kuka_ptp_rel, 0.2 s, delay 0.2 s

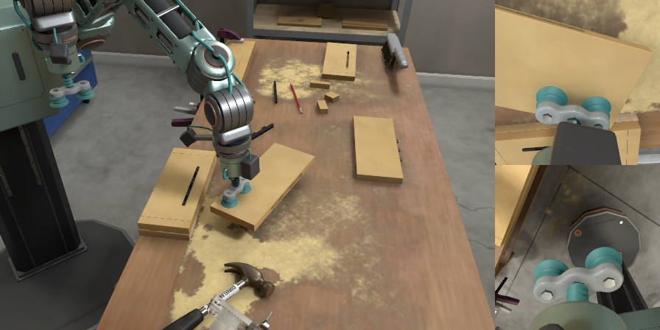R joints 143 -11 68 78 70 -57 -1, 450 85 235, 0 0 -100, 0 -100 0, 40. L joints 128 -2 -12 75 -15 -49 27, 667 289 53, 7 2 -100, 37 -93 1, 0. Torso joints 602. Camera 1227 -99 642, -64 47 -60, 59 80 0

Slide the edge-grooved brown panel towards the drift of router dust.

R: PTP_REL {A1 0.00, A2 -0.06, A3 -0.02, A4 -0.06, A5 0.00, A6 -0.03, A7 -0.01}
L: PTP_REL {A1 -0.77, A2 0.51, A3 1.86, A4 0.36, A5 3.26, A6 0.89, A7 6.62}
